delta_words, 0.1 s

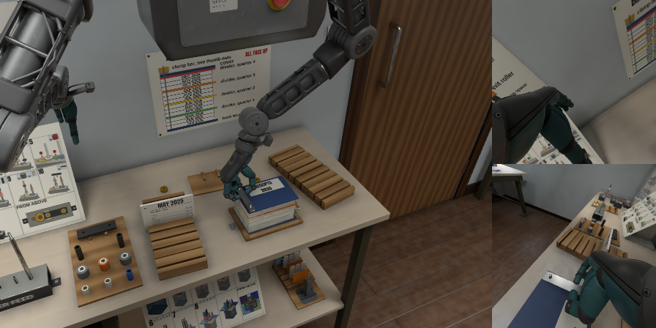R -7 822 903, 30 94 -18, -88 21 -42, 5, tips 18 33 106, 19 60 108, 6 45 62, -10 43 55. L -463 620 955, 0 100 0, 39 0 -92, 96, tips 15 12 123, 21 -106 124, 4 -106 125, -13 -107 122. Base. Camera 915, 0 61 79, 100 0 0

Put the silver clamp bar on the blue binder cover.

R right 0 close 5t500503498i500495498m500500500r500500500 L right 0 B500500500
